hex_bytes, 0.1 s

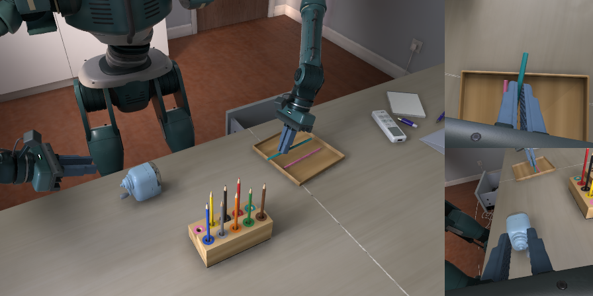R -300 589 630, 76 42 50, 54 1 -84, 22. L 172 706 824, -27 90 -33, -45 19 87, 6. Base. Camera 762, 0 65 76, 100 0 0

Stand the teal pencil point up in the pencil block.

800800800800800800CC687F7BC80A83E7A78DEFF7800800800
